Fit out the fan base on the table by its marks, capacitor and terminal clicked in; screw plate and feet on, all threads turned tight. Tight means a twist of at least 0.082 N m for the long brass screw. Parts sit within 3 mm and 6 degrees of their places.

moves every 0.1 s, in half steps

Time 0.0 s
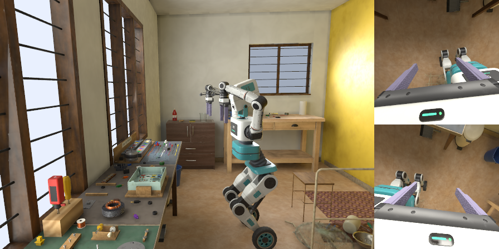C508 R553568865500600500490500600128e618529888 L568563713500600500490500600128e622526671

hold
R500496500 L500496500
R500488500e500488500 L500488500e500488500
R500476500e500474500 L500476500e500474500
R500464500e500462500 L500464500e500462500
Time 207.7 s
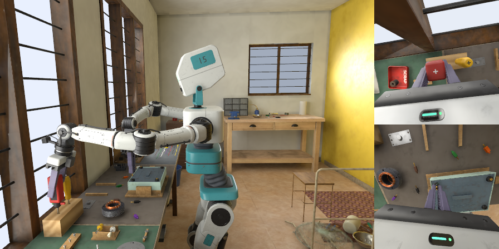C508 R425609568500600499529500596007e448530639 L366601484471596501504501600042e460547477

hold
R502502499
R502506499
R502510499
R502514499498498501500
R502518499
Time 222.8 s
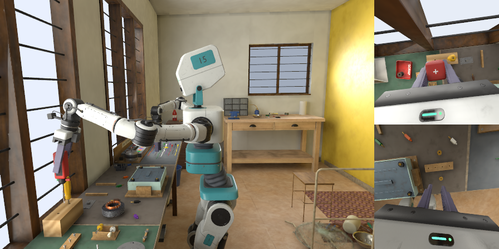C508 R450601654501600499529501596029e488528717 L372577490470595498498501600042e460539477

R473468590 L574482565502484499500
R476470587 L580486572502484499500
R477472582 L579486572502484499500
R480476571 L580488572501482498500
R484480557 L581490574501482498500
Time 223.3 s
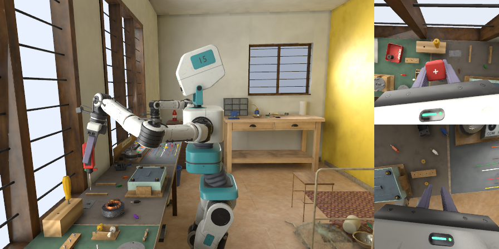C508 R443593675500600499528500596029e500532723 L393574509470595493482501598042e467538470

R489486539 L581494574501482498500
R492492523 L580496572501482498500e495488506
R497496511 L580498572501482498500e491482511
R499498504 L581500574502482499500e490468516
L580500576502482499500e491452519
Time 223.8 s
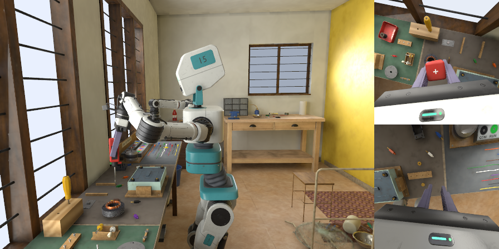C508 R442592680500600500529500596029e502533724 L415573529471595489465500594042e466534472

L582500575501482498500e487444527
L581502574501482498500e484442536
L581502574501482498500e482438543
L581504574501482498500e477444553
L581506574502482499500e471452563
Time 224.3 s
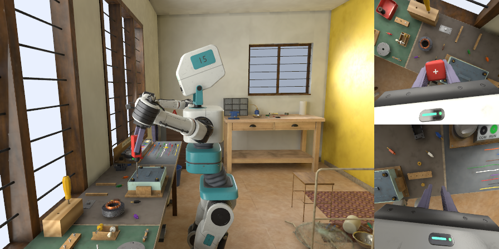C508 R442592680500600500529500596029e502533724 L437574548474595484450500587042e462519483

L577506573502484499500e470458572
L574506570501484498500e471460578
L567506561501486498500
L555506550502488499500
L536508535502492499500
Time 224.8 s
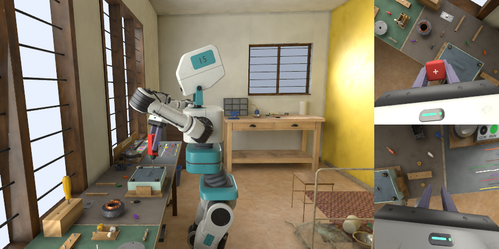C508 R442592680500600500529500596029e502533724 L454576564476595482439500579042e455509501

L522512523501496498500
L512512511
L504508505
L501504502500500500500
hold
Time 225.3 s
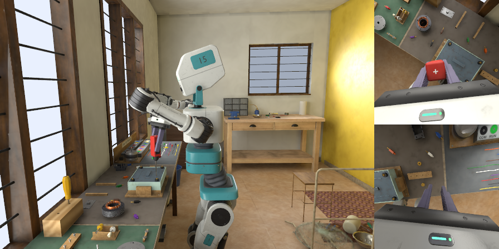C508 R442592680500600500529500596029e502533724 L456579566477596482438500579042e454508506

L500500500
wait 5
L500500500
hold
hold
hold
L502500499
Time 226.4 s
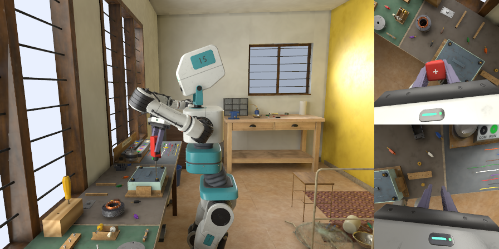C508 R442592680500600500529500596029e502533724 L456579566477596482438500579042e454509505

L502502499
L502508499
L504510499
L504512499
L502512499501500498500
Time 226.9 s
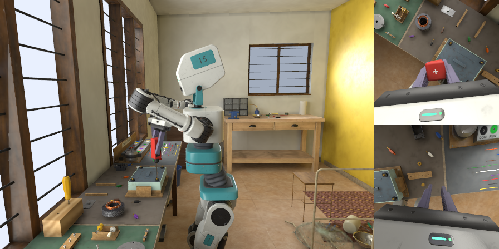C508 R442592680500600500529500596029e502533724 L457582565477596482438500579042e453509506

L500512500
L500510500
L500512500500500500500
L500514500
L500516500
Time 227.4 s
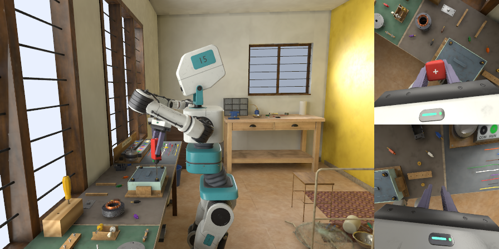C508 R442592680500600500529500596029e502533724 L456583566477596482438500578042e453510506

hold
hold
hold
L499516498
hold
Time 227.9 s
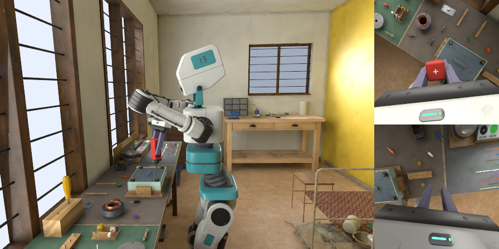C508 R442592680500600500529500596029e502533724 L456583566477596482438500578042e452510506

L500516500
L500516500
hold
hold
L499516498
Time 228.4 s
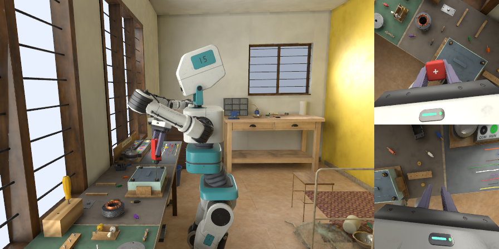C508 R442592680500600500529500596029e502533724 L456583566477596481438500578042e452510506

hold
hold
L500516500
hold
hold
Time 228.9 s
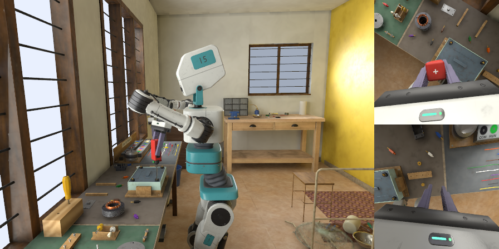C508 R442592680500600500529500596029e502533724 L457584566477596481438500578042e452511506

hold
L499514498
hold
hold
hold
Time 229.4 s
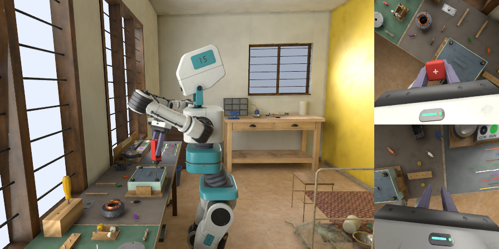C508 R442592680500600500529500596029e502533724 L456584566477596482437500578042e452511506

L500514500
hold
hold
hold
hold
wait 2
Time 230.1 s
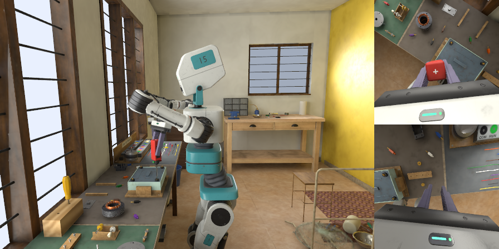C508 R442592680500600500529500596029e502533724 L457584566478596481437500577042e452511506

hold
L500506500
L500500500
L500496500500502500500
L500496500500500500500
R500500500 L500490500
L500484500
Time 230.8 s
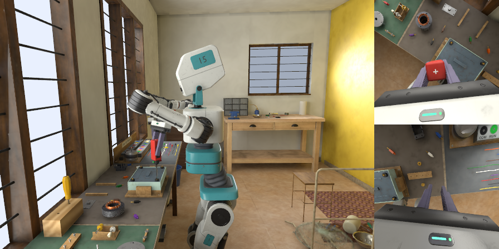C508 R442592680500600500529500596029e502533724 L456584565478596482436500577042e452511506

L500472500500500500500
L501458502
L504464513500502500500
L501468529500506500500
L500472554500512500500
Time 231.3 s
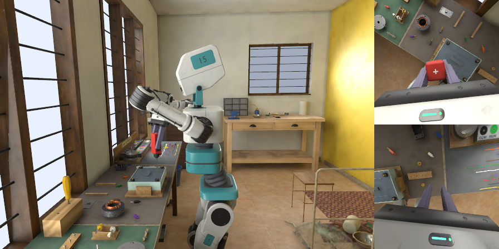C508 R442592680500600500529500596029e502533724 L456575570477596482439500579042e454507508

L503478577500516500500
L503486591500518500500
L501490600500520500500
L500496602501522502500
L502502602502522501500
